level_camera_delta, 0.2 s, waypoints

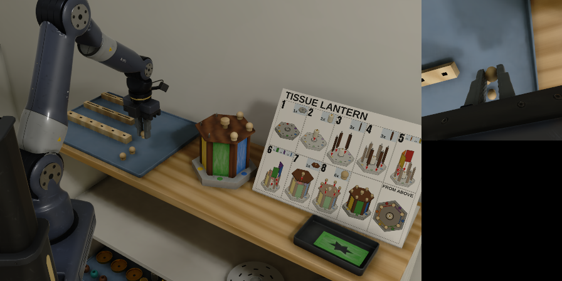R -207 771 1285, 0 100 1, 83 0 -56, 19. Base. Camera 842, 0 53 85, 100 -1 0

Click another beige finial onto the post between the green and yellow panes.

R530466478500500500481 B500500500
